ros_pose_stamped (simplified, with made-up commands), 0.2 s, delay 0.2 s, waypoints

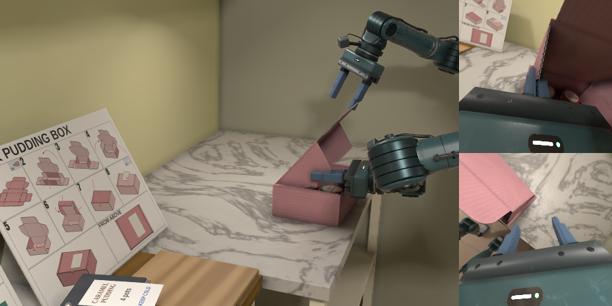R 528 -170 245, 38 14 -92, 80 -54 25, 65. L 526 84 114, 100 3 -7, 3 -100 5, 2. Base. Camera 223 1343 549, 37 -88 -29, -92 -39 1
right_pose: {position: {x: 0.5283, y: -0.1705, z: 0.2445}, orientation: {x: 0.854, y: 0.478, z: 0.204, w: 0.030}}
right_gripper: {position: 0.0648}
left_pose: {position: {x: 0.5263, y: 0.0840, z: 0.1144}, orientation: {x: 0.732, y: 0.029, z: 0.681, w: 0.008}}
left_gripper: {position: 0.0023}
base: {forward: 0.0000, left: 0.0000, turn_left: 0.000}

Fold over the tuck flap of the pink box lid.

right_pose: {position: {x: 0.5579, y: -0.1399, z: 0.2599}, orientation: {x: 0.790, y: 0.598, z: 0.133, w: 0.038}}
left_pose: {position: {x: 0.5284, y: 0.0862, z: 0.1105}, orientation: {x: 0.739, y: 0.033, z: 0.673, w: 0.000}}
left_gripper: {position: 0.0040}
base: {forward: -0.0006, left: -0.0005, turn_left: 0.000}
